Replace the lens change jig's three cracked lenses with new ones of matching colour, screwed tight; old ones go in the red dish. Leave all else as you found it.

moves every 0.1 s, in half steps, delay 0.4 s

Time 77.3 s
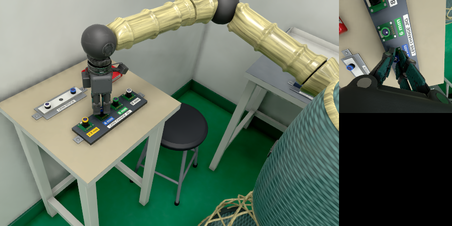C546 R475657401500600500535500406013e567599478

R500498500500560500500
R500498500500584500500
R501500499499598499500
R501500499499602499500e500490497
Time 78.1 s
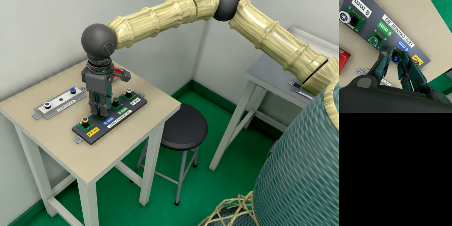C546 R475656401500600500452500412025e568595478

R500500500499606499500
R500498500500604500500
R501498499500602500500
R500500500500604500500
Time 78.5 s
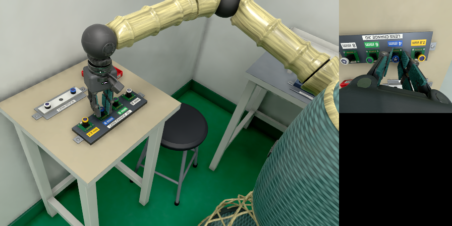C546 R475657401500600500407500463025e568590477

R500500500500604500500e501480493
R500500500500606500500
R500500500500604500500
R500498500500604500500
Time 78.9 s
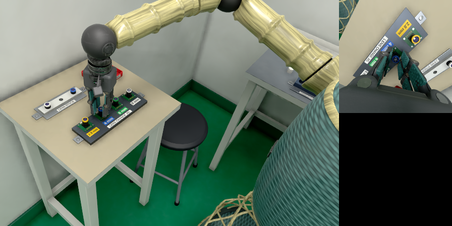C546 R475657401500600500412500548025e569584475

R500498500499606499500
R500498500499604499500
R500500500500604500500
R501500499500604500500
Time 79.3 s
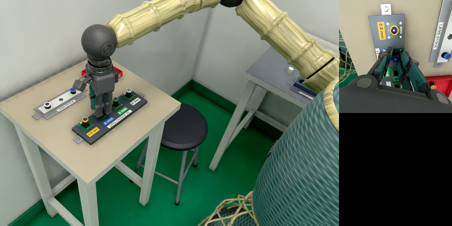C546 R475657401500600500463500593025e569579473

R500500497500604500500
R500498500500604500500
R500498500500604500500
R500498500500604500500
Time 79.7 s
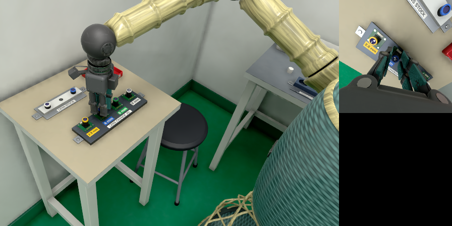C546 R475657401500600500540500592025e570571470

R500500500500602500500
R500500500500590500500
R500498500500566500485
R500498500500512500500
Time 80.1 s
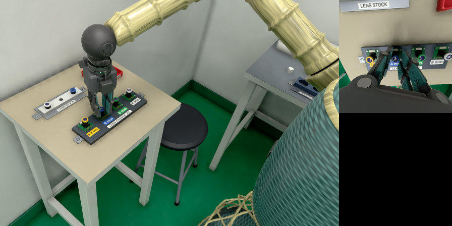C546 R475657401500600500593500537025e571563464

R500500500500458500500
R500502500500420500500
R500500500500402500500
R500500500500396500495
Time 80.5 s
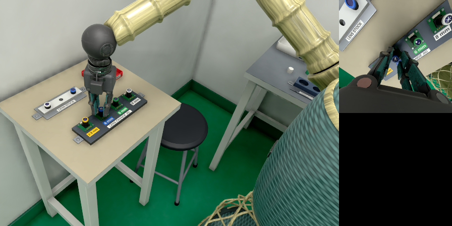C546 R475656401500600500600500494014e571557460

R500500500500394500500
R500500500500394500500
R500500500500394500500
R501500499500396500500
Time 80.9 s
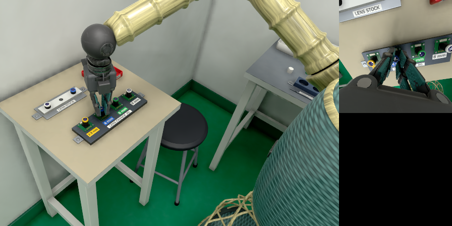C546 R475656401500600500582500557014e571565466

R501500499500396500500
R500500500500396500500
R500500500500396500500e496544518
R500500500500396500500
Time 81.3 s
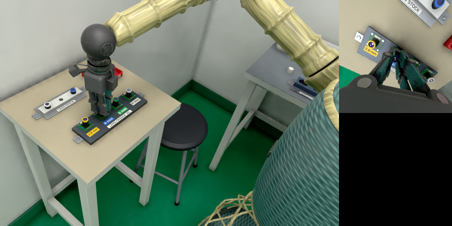C546 R475656401500600500506500600014e570573470

R500500500500396500500
R501500499499396501500
R501500499499396501500
R500500500500396500500
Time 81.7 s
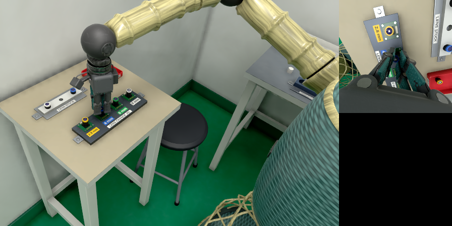C546 R475656401500600500441500581014e569581474

R501500499500396500500
R501500499500394500500
R501500499500396500500
R501500499500396500500
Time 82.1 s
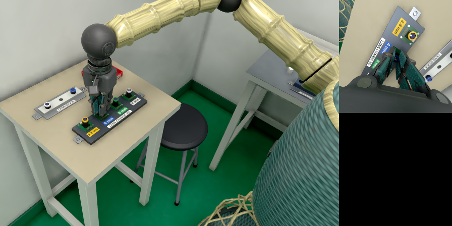C546 R475656401500600500401500516014e568587476

R501500499499396501500
R500500500499396501500
R500500500500394500500e497528506
R501500499500396500500
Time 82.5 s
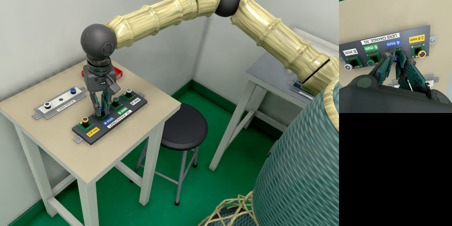C546 R475656401500600501419500442014e568592477

R501500499500398500500
R501500499500410500500
R501500499500430500500
R500500500497460500500
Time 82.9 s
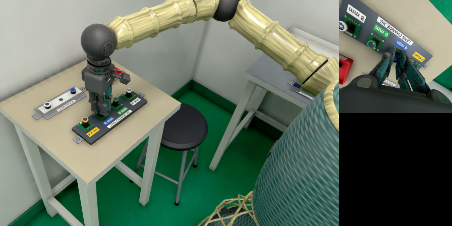C546 R475656401500600500494500400014e567597478

hold
R501500499500498500500
hold
R500500500500506500511
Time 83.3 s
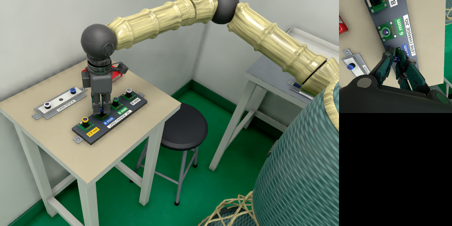C546 R475656401500600500535500406014e567599478

R500500500499530499500
R500500500499556499500
R500500500500580500500e501492499
R501498499500596500500
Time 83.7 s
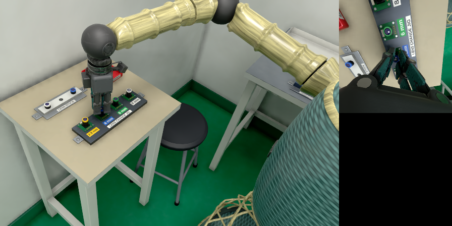C546 R475656401500600500535501406016e567599478

R501498499500604500500
R500500500500604500500
R499500499500604500500
R500498500499604499500
